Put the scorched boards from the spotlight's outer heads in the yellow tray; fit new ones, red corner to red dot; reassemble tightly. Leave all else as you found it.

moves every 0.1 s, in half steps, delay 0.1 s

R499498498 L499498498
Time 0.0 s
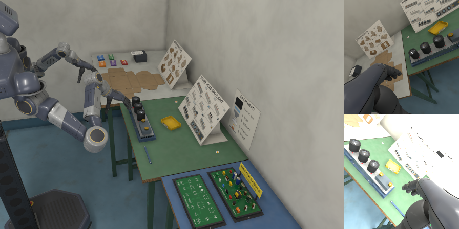C535 R440709550500600500583500555096t515488623i521606624m504606625r487607622l472604602e432692466 L382710626500600500417500445096t515512623i521394624m504394625r487393622l472396602e299703632

hold
Li501500500r500511501l500502501
Li502500500m501500500r500542494l502524507
Li502500500m502500500r502563467l506554496
Lr503548448l507560467
Ll504536455
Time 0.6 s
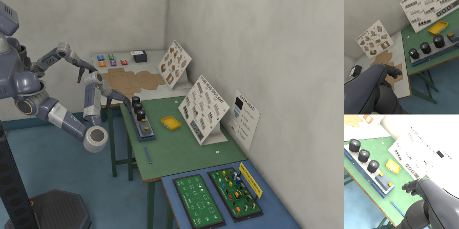C535 R440709550500600500583500555096t515488623i521606624m504606625r487607622l472604602e432692466 L382709626500600500417500445096t515512623i523394624m506394625r489458588l477453595e299703632

Ll501509467
Ll500499488
Lt500499500i500502501m500501500r500500495l501499494
R491496487500496500500 Lt500491501i500512501m500509500
R483490467502490499500 Lt500489501i500514501m500512500
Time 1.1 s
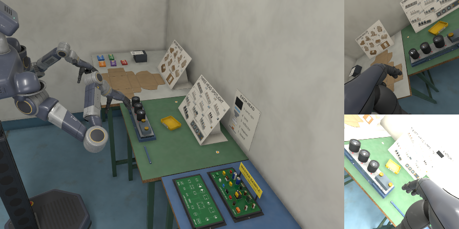C535 R439709549500600500583500556096t515488623i521606624m504606625r487607622l472604602e431693465 L382710626500600500417500445096t515509624i523399626m506397625r490460567l479461560e299703632

R472480445502482499500 Lt500486501i501511500m500512500
R462472425500474500500 Li501500499
R450468411500466500500e453506414 Lt500490501i500504500m500505500r500499499l500500499
R441466403500462500500e439508410 Lt500496500m500504500r500499500l500499500
R435464403498460501500e430512418 Lt500492500m500504500
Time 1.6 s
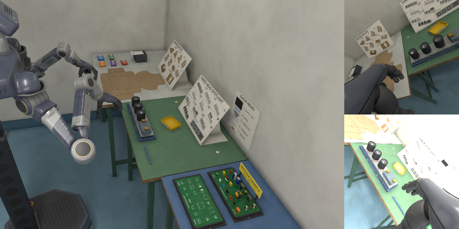C535 R428702528501600501565499576096t515488623i521606624m504606625r487607622l472604602e420695444 L382709626500600500417500445067t515492625i524411625m506410625r490460566l479461559e299703632

R428462406498460501500e424498417 Lt501482498i499509500m500509499r500500497l500499498
R422462411498458501500e418490420 Lt500497500i500503500m500503500r500501500l500501500
R417462415498458501500e423498440 L497500500t500508500i500498500m501499500l500501501
R418464425500462503500e436504462 Lt499512500
R426468437500466503500e452502475 Lm500498500
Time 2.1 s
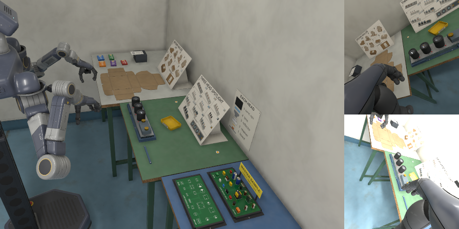C535 R407692505501600501532498595096t515488623i521606624m504606625r487607622l472604602e398696426 L382710626500600500417500445062t515491625i523414626m507414625r490460566l479461559e299703632

R441474453497472503500e470498481
R457482468497480503500e482494489
R474490482500488503500e490496495
R489496493500494503500e499498498
R497498497
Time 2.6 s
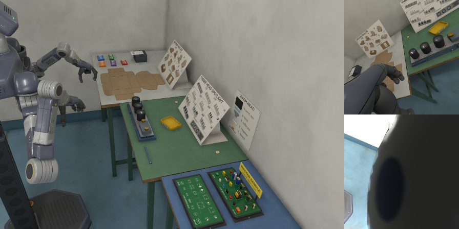C535 R397688498501600501516499599096t515488623i521606624m504606625r487607622l472604602e392696423 L382710626500600500417500445065t515493624i523413626m506413625r490460566l479461560e299703632

hold
hold
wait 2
R496498498 L496498498
hold
hold
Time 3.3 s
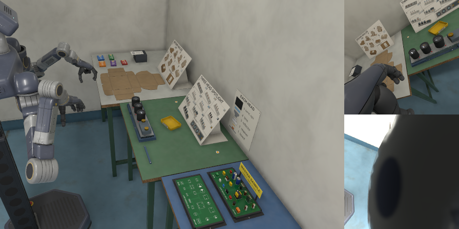C535 R397687497500600500516499599096t515488623i521606624m504606625r487607622l472604602e392696423 L382709626500600500417500445065t515493624i523413626m506413625r490460566l479461560e299703632

hold
B503500497
B512501490
B525502481
B536503472
B544503465
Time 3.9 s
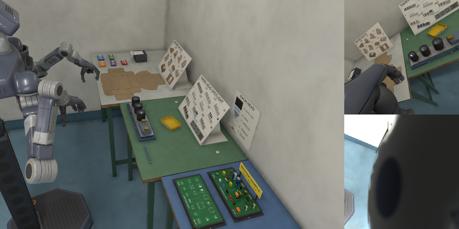C535 R400687498501600501520499598096t515488623i521606624m504606625r487607622l472604602e395696425 L391709627500600500414501448065t515493624i523413626m506413625r490460566l479461560e313703639

B549503460
B552502458
B552502459
B548503462
B541503467
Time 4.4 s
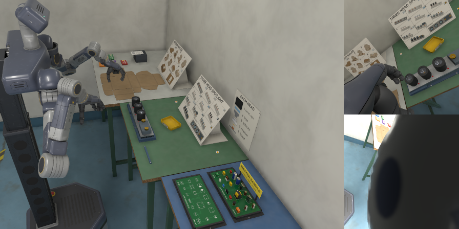C535 R421687503500600500535500594096t515488623i521606624m504606625r487607622l472604602e403696431 L432710631500600500407500462065t515493624i523413626m506413625r490460566l479461560e355703654

B532502473
B522501482
B510501492
hold
hold
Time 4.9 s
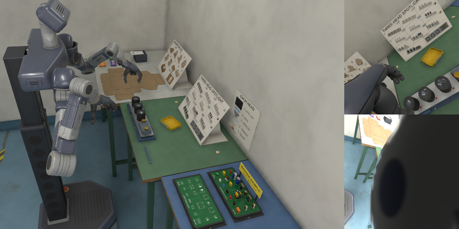C535 R431688503500600500542500591096t515488623i521606624m504606625r487607622l472604602e406696432 L450710630499600500405499469065t515493624i523413626m506413625r490460566l479461560e371703658

hold
hold
hold
hold
hold
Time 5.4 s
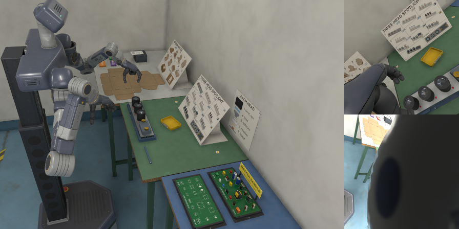C535 R430687503500600500542500591096t515488623i521606624m504606625r487607622l472604602e406696432 L450710630500600500405500469065t515493624i523413626m506413625r490460566l479461560e371703658

hold
L497500500
L502506499500508503500
L507516499501520507500e492488509
L510530499502532509500e482474518
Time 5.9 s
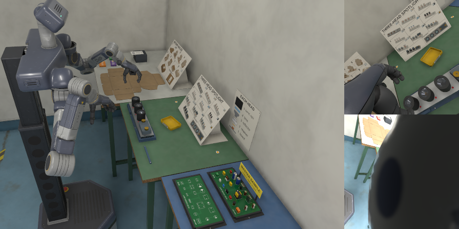C535 R430687503500600500542499591096t515488623i521606624m504606625r487607622l472604602e406696432 L450711630498600500404498473065t515493624i523413626m506413625r490460566l479461560e371702659

L510542502501542510500e473468523
L508550509498546510500e465464524
L505554522495546507500e460458524
L503556534493542501500e456454522
L502554548492532494500e456452519
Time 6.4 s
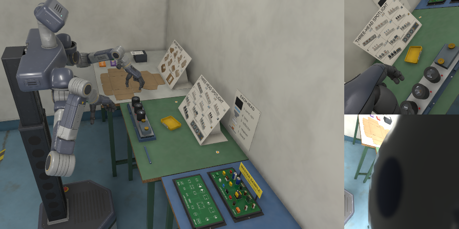C535 R430687503500600501542499591096t515488623i521606624m504606625r487607622l472604602e406696433 L453724634490599501401490513065t515493624i523413626m506413625r490460566l479461560e362691665

L499548561494522490500e456452516
L497540568497512490500e461458512
L495530565501506489500e467466507
L493520553502502490500e474476504
L493512532500500494500e486486502
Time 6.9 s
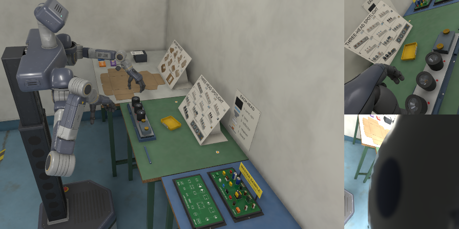C535 R430687503500600500542499591096t515488623i521606624m504606625r487607622l472604602e406696432 L453735650498600500404498529065t515493624i523413626m506413625r490460566l479461560e352681668

L496504511
hold
hold
L499498498
hold
L499498498
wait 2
L499496498502514499500
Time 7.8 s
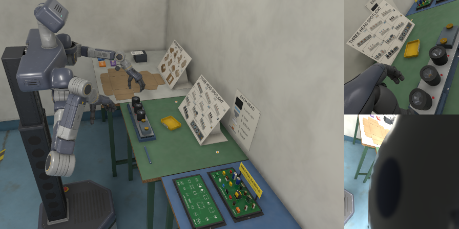C535 R430687503500600500542500591096t515488623i521606624m504606625r487607622l472604602e406696432 L453736653500600500404500529065t515493624i523413626m506413625r490460566l479461560e351680669

L499492498502530499500
L499494498502546499500
L499498498500558500500
L500500500500568500500e551502504
L500500500500574500500
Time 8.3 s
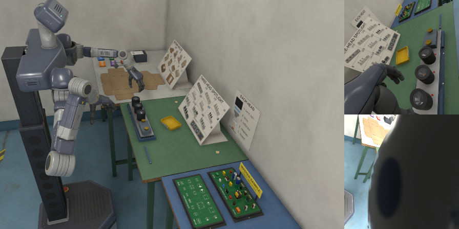C535 R430687503500600500542499591096t515488623i521606624m504606625r487607622l472604602e406696432 L453735653500600500423500564065t515493624i523413626m506413625r490460566l479461560e359682669

L499502498500576500500
L499506498500576500500e577490500
L499508498500576500500
L499510498503576500500
L499516498503576500500e579486485
